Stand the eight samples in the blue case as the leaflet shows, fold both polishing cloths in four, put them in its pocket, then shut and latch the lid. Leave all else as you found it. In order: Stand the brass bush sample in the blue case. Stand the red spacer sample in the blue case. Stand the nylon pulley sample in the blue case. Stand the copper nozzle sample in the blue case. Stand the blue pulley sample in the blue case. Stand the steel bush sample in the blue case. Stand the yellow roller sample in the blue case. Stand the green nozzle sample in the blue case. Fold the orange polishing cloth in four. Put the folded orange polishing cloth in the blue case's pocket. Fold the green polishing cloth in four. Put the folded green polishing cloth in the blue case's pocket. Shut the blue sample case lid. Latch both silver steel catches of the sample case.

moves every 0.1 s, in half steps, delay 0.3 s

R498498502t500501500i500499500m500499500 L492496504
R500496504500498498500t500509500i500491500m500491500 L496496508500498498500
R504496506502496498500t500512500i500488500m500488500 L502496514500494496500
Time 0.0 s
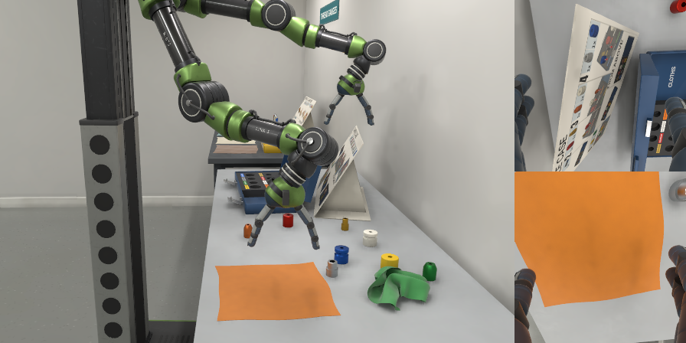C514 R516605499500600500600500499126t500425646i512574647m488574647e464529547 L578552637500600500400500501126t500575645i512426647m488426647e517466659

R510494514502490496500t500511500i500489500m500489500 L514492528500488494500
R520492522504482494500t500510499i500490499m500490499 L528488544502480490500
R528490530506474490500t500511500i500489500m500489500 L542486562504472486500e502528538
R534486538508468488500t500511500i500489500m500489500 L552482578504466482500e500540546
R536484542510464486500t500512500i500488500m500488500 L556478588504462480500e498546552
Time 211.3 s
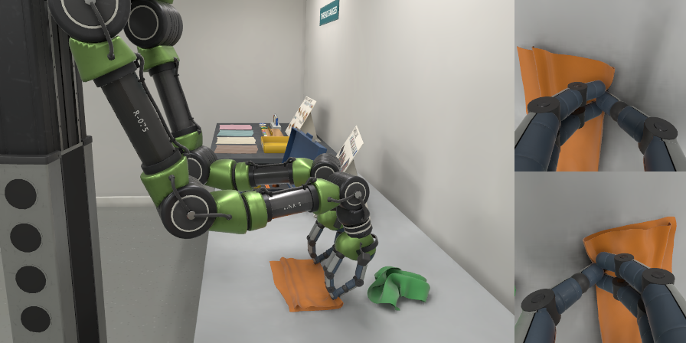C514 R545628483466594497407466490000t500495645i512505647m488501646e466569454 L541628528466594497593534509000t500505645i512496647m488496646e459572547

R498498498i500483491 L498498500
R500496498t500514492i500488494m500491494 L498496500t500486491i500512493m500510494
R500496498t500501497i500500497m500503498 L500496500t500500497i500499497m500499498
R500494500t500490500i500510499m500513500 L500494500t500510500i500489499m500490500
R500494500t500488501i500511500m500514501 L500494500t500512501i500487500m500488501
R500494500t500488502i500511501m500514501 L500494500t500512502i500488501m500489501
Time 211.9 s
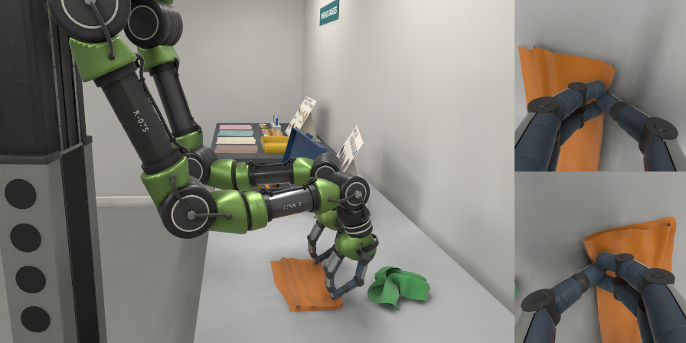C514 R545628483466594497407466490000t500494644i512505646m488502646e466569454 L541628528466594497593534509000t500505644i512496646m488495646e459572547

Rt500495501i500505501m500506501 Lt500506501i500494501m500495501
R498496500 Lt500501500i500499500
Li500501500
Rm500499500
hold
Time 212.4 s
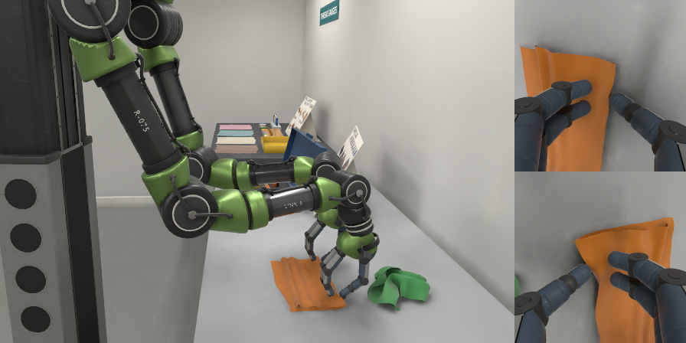C514 R545627483466594497407466491017t500483645i512516646m488517647e466568454 L541627528466594498593534509017t500518646i512483646m488484647e459572547

hold
hold
hold
L496498500
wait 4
R498490500e500490500 L498490500e504490500
R496476500e500476500 L498474500e504476500
R496456500e502460500 L498456498e504458500
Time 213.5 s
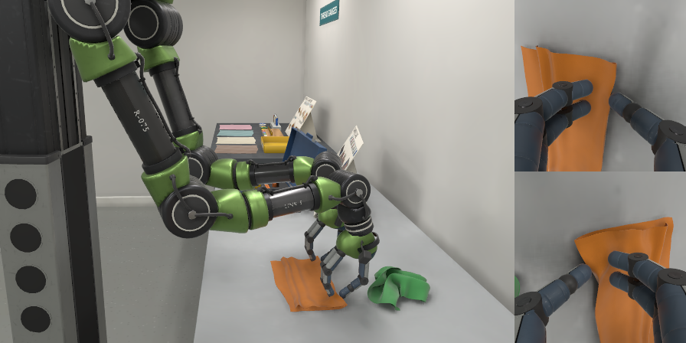C514 R545627483466594497407466491016t500483645i512516647m488516647e466568454 L541627528466594498593534509016t500517645i512484646m488484647e459572547

R498440498e502448500 L498440498e504448500
R498432498e502444500 L498434498e504444500
R498434498e504444502 L498434500e504444500
R498440500e502444502 L498440500e504444500
R498442500e502444502 L500442500e504444500
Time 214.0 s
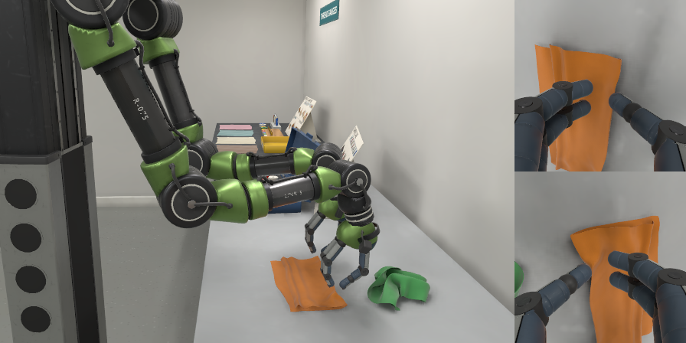C514 R545617483466594497407466491016t500483645i512516647m488516647e466561454 L541617528466594497593534509016t500517645i512484646m488484647e459565547

R498446500e502444502 L500444500e504444500
R498446500e502444502 L498444500e504444500
R498448500e502444502 L498448500e502444500
R498458500e502446502 L498460500e502446500
Re502462502 L498476500e502462500
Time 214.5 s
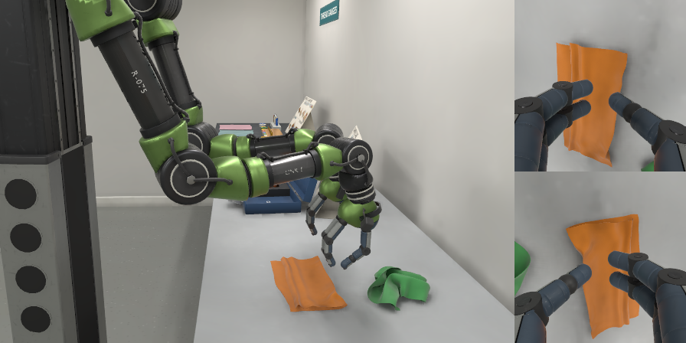C514 R545607483466594497407466491016t500483645i512516647m488516647e466550454 L541607528466594497593534509016t500517645i512484646m488484647e459553547

hold
hold
hold
Rt500499500i500501500m500501500 Lt500501500i500499501m500499500
R498496496500502498500t500491500i500509500m500510500 L496498498500496500500t500509500i500490501m500491500
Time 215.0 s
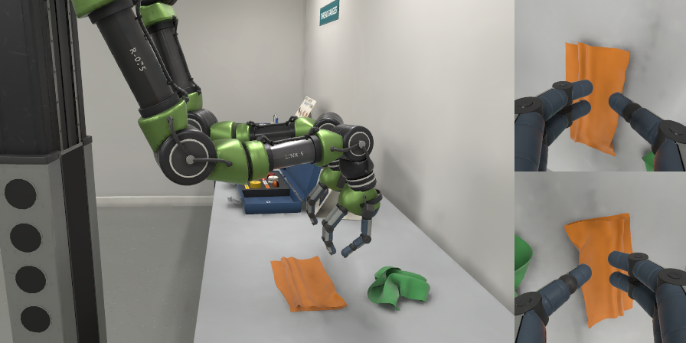C514 R545602483466594497407466491016t500483645i512516647m488516647e466544454 L541602528466594498593534509016t500517645i512484646m488484647e459547547

R496496492t500488500i500512500m500512500 L494498496502492498500t500513500i500487500m500487500
R496496486500504494500t500490500i500510500m500510500 L492500492502484496500
R494494478500506492500 L492502486504476494500
R494494472498508490500 L490502482506468492500
R494492468498508490500 L490504480508462490500
R494492464500510488500 L488504480510458490500
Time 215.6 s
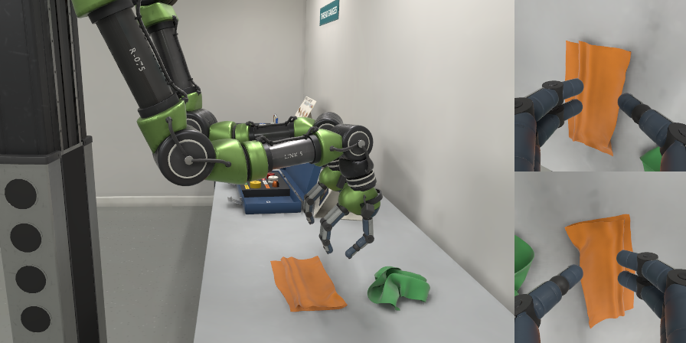C514 R545602482467595497406467492038t500472645i512527647m488527647e464544453 L541602528467594496593533514039t500529645i512473646m488472647e458547547

R494492462500510488500 L486506478510456490500
R494494462500510488500 L486506478508456490500
R494494464500510488500 L488504478508456488500
R494492464498510486500 L488504478508456488500
R494492462498510486500 L486504478510456490500
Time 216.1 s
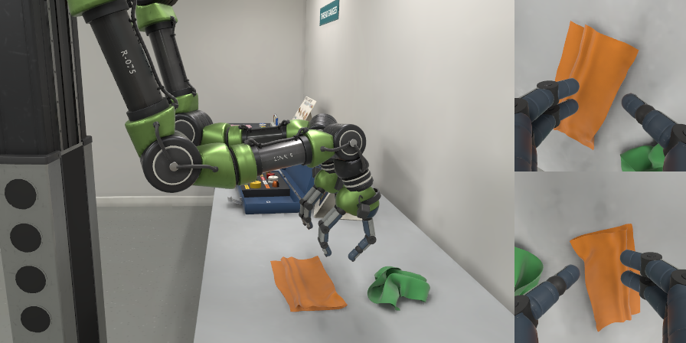C514 R544600475475597499403475498040t500471645i512528647m488528647e458547450 L539603524474596494588526541042t500530645i512471646m488471647e455548546

R492492464498510486500 L486506478510456490500
R492492464500510488500 L486506478510456490500
R494494462500510488500 L486506478510456490500
R494494462500510488500 L488506478508458490500
R494494464500510488500 L488506480508458490500
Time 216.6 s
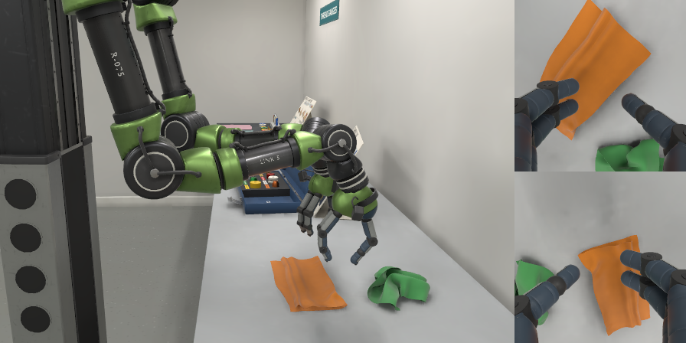C514 R544599468484599499401484505040t500471645i512528647m488528647e451549447 L537605519484598493572516567042t500530645i512471646m488471647e453548544

R494492464500510486500 L488506480508458490500
R494494464498510486500 L488506482510456490500
R492494466498510486500 L490508482510456490500
R492494466498512488500 L490510480508456490500
R494494468500512488500 L490512478508456490500
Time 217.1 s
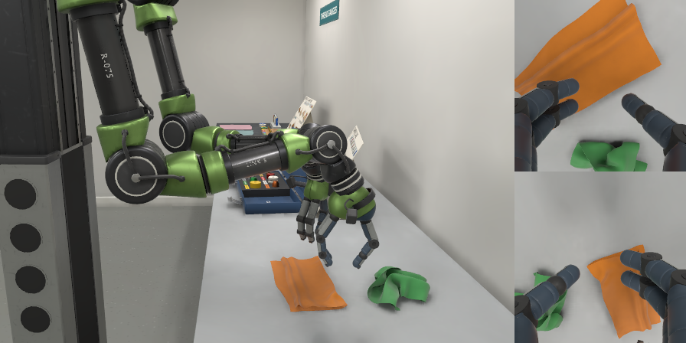C514 R543598459493600500401493513040t500471645i512528647m488528647e445550445 L534606515494600496547507588042t500530645i512471646m488471647e453548542

R494496466500512492500 L488520474506456494500
R494496466500512496500 L486528470504454498500
R496496464500512498500 L488534470500454500500
R494498464500514498500 L488538472500456500500
R494498464500514500500 L490544476500460500500
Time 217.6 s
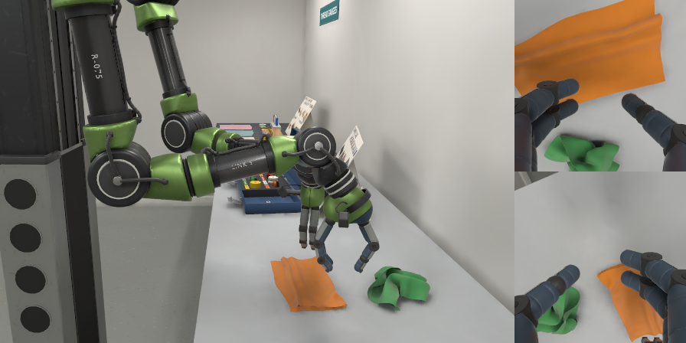C514 R542597453500600500402500520040t500471645i512528647m488528647e440550443 L533609510500600500522500598042t500530645i512471646m488471647e456547538

R494498464498516500500 L490550480500464500500
R494498468498514500500 L494556488
R494498472498514500500 L494558494
R494498478500510500500 L496550496
R496498484500508500500 L496536500498498500500
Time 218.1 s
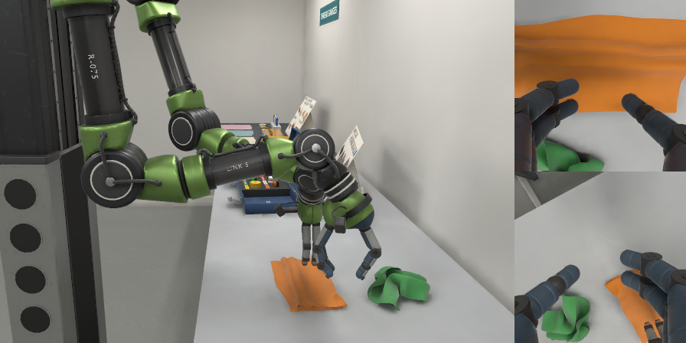C514 R541597446500600500404500530040t500471645i512528647m488528647e439550443 L531618505500600500493500600042t500530645i512471646m488471647e462544534

L498520500
hold
hold
hold
hold
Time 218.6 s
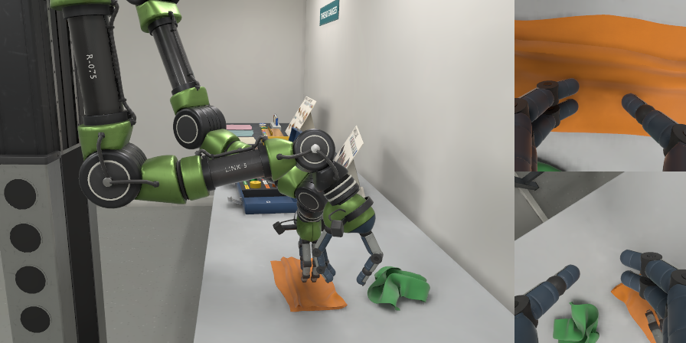C514 R541597442500600500406500535040t500471645i512528647m488528647e438550443 L531626504500600500489500599042t500530645i512471646m488471647e464543532

hold
L498502502
L498504502
L498508502
L498510502
L498512502
L498514502
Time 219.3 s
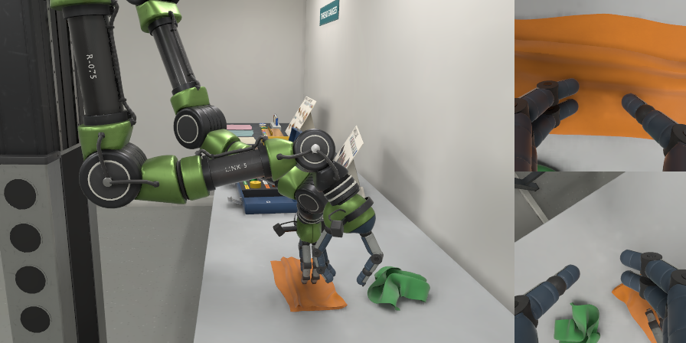C514 R541597442500600500407500536040t500471645i512528647m488528647e438550443 L531627505500600500489500599042t500530645i512471646m488471647e464543532

L498512502
L498510502
hold
hold
hold
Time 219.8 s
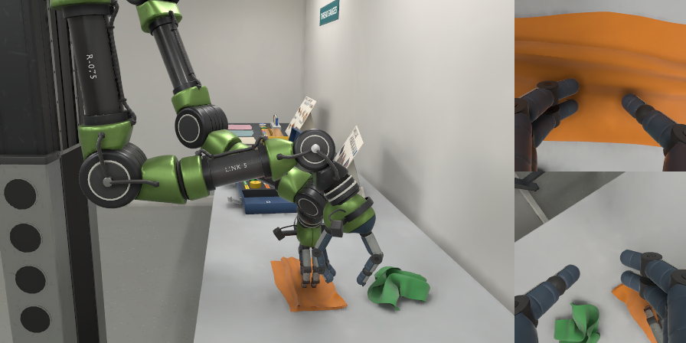C514 R541597442500600500407500536040t500471645i512528647m488528647e438550443 L531630505500600499489501599042t500530645i512471646m488471647e465542532

hold
Lt500495500i500505500m500505500
hold
Lm500505500
Lt500496500i500505500m500505500
Lt500496500m500505500
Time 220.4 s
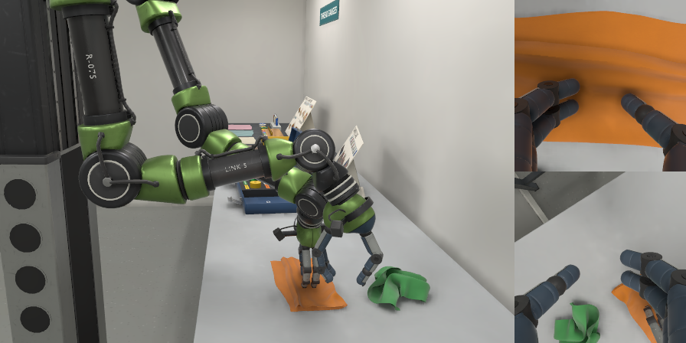C514 R541597442500600500407500536040t500471645i512528647m488528647e438550443 L531630505500600499489501599036t500527645i512474646m488473647e465542532

Lt500496500i500504500m500505500
Lt500496500i500504500m500505500
Lt500496500i500504500m500505500
Lt500496500i500504500
Lt500496500i500504500m500504500
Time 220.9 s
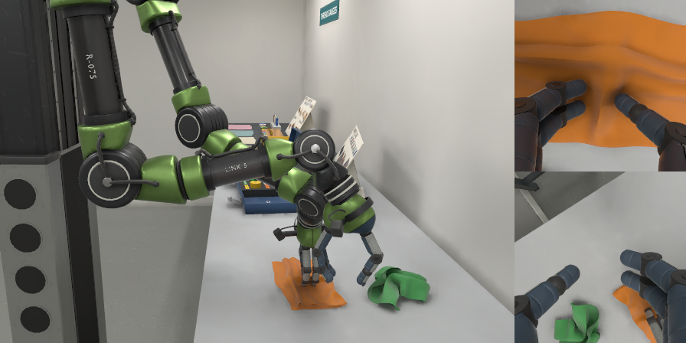C514 R541597442500600500407500536040t500471645i512528647m488528647e438550443 L531630505500600499489501599025t500522645i512480646m488480646e465542532

Lt500496500i500504500m500504500
Lt500496500i500504500m500504500
L498502502t500496500i500504500m500504500
Lt500496500i500504500m500504500
Lt500496500i500504500m500504500
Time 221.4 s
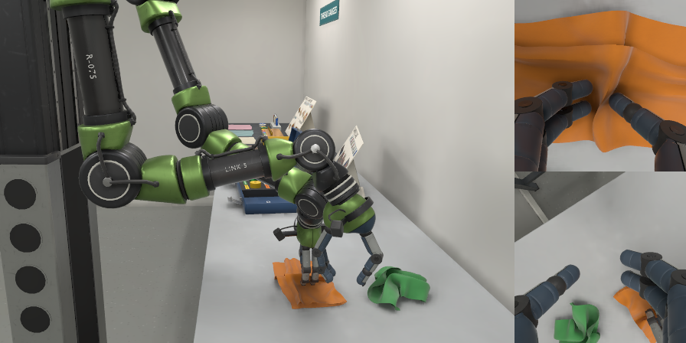C514 R541597442500600500407500536040t500471645i512528647m488528647e438550443 L531630505500600499489501599013t500516645i512485646m488485646e465542532

Lt500496500i500504500m500504500
Lt500496500i500504500m500504500
Lt500496500i500504500m500504500
Lt500496500i500504500m500504500
Lt500496500i500504500m500505500
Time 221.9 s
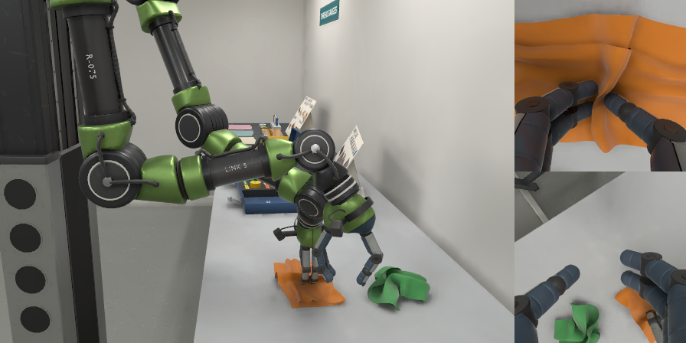C514 R541597442500600500407500536040t500471645i512528647m488528647e438550443 L531630505500600500489500599004t500511645i512490646m488490646e465542532

Lt500495500i500505500m500505500
Lt500499500i500505500m500506500
Li500506500m500506500
Lt500497499i500502499m500503499
Lt500488495i500507496m500508496
Lt500480490i500513493m500513493
Lt500476487i500517491m500518491
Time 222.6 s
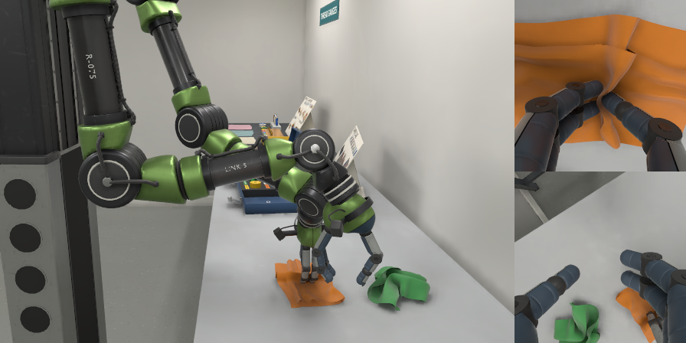C514 R541597442500600500407500536040t500471645i512528647m488528647e438550443 L531630504500600499489501599000t500511647i512495648m488495648e465542531

Lm500517491
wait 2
L496498502
L496492502500502500500
L496478502500504500500
L498462502500506500500
L498448504502506500500
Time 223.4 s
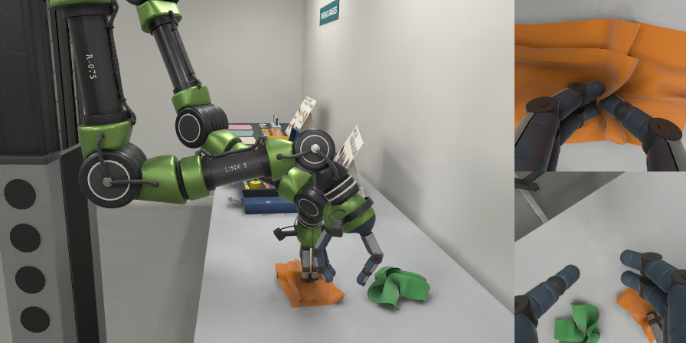C514 R541597442500600500407500536040t500471645i512528647m488528647e438550443 L531630505500600500489500599000t500508645i512496646m488495647e465543532

L498440504502508500500
L496436506502508500500
L496434508500510500500
L496434510500514500500
L496434514500520500500
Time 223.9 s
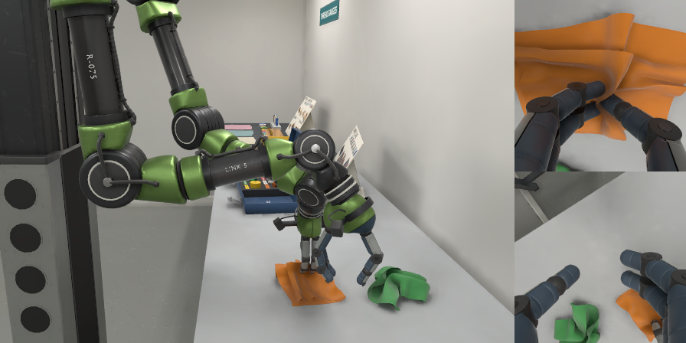C514 R541597442500600500407500536040t500471645i512528647m488528647e438550443 L531621505500600500494500600000t500508645i512496646m488495647e461544534

L494434516500524500500
L494434520500528500500
L492436522500528500500
L492438526500528500500
L490444534502528500500
